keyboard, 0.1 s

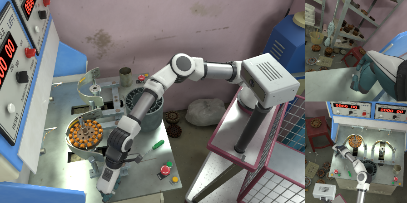R -153 867 322, 1 100 0, -48 1 -88, 8, tips 18 30 106, 18 64 108, 6 43 74, -10 40 66. Camera 877, 0 73 68, 100 0 0

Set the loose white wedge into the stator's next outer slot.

> f2
